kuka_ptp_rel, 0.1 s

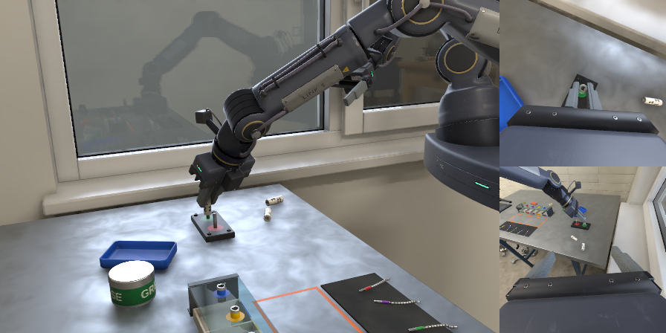R joints 39 2 -2 142 88 45 25, 377 -248 213, 76 46 -46, 52 -85 1, 110. L joints -22 76 -21 52 43 39 106, 688 -69 54, 30 -51 -81, -87 -50 0, 14. Torso joints 529. Camera 762 830 372, -17 -95 -27, -98 19 -4

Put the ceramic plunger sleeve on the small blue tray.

L: PTP_REL {A1 -0.43, A2 -1.18, A3 -0.61, A4 -0.12, A5 -0.46, A6 1.32, A7 0.92}
L: GRIP(0.0)
